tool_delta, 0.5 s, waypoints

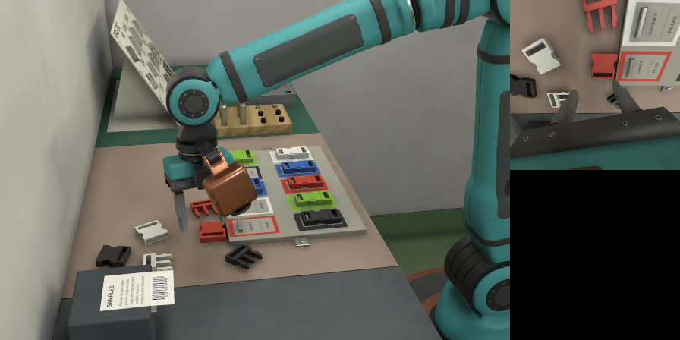R -95 559 873, 4 100 -8, 93 0 38, 62. Camera 614, 0 47 88, 100 1 0

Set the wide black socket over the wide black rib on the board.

R511385499500518407500
